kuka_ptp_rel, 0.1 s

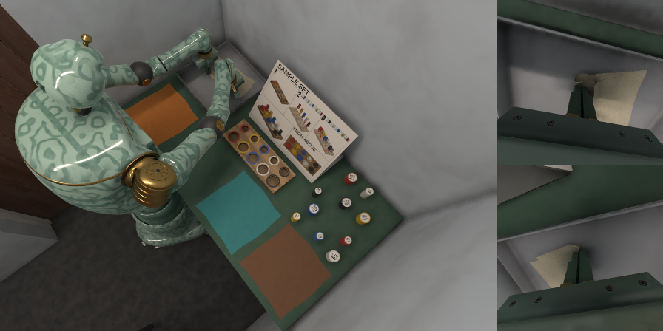R joints 62 -11 -55 39 58 -95 -12, 586 10 21, 19 -3 -98, -97 13 -19, 2. L joints 52 1 -14 52 51 -120 133, 585 199 18, -2 1 -100, 99 -13 -2, 2. Torso joints 344. Base. Camera 91 -579 1164, 24 24 -94, 70 -71 -1

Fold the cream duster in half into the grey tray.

R: GRIP(0.0)
L: GRIP(0.0)
